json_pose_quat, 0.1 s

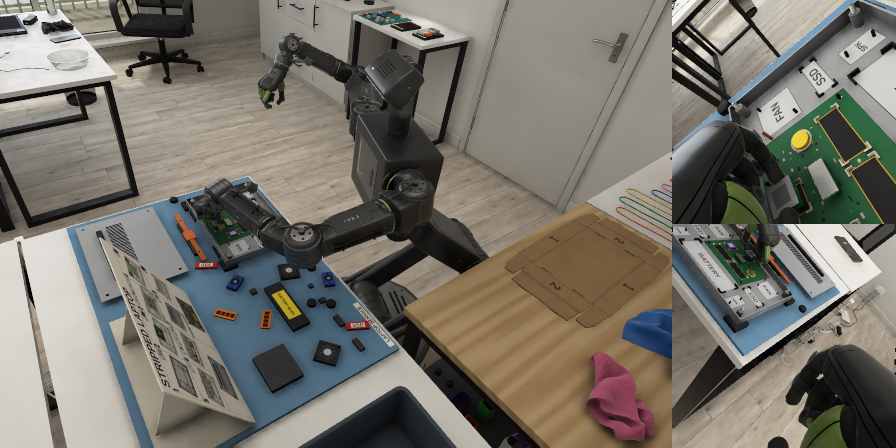R 304 -478 206, 0 0 -100, 76 64 0, 17, tips 17 24 107, 17 70 108, 7 43 74, -10 40 66, -21 39 59. L 545 -48 30, 0 0 -100, -33 94 0, 12, tips 18 -28 106, 18 -65 108, 7 -45 64, -10 -42 57, -22 -41 52. Base. Camera 520 1072 954, -23 -74 -64, -97 25 7
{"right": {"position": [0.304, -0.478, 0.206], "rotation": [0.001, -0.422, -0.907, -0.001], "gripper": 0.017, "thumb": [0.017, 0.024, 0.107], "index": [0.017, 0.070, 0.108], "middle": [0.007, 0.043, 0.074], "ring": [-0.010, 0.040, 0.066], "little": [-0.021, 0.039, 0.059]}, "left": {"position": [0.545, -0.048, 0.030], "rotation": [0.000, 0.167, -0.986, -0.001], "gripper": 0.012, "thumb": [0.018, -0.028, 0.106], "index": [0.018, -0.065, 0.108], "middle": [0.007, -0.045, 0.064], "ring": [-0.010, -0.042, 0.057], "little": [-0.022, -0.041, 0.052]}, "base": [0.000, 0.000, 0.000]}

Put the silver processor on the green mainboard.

{"right": {"rotation": [0.000, -0.422, -0.907, -0.002], "gripper": 0.018, "index": [0.018, 0.069, 0.108], "ring": [-0.010, 0.040, 0.065]}, "left": {"position": [0.545, -0.048, 0.028], "gripper": 0.000, "thumb": [0.018, -0.030, 0.105], "index": [0.018, -0.060, 0.106], "ring": [-0.010, -0.043, 0.057], "little": [-0.021, -0.041, 0.052]}}
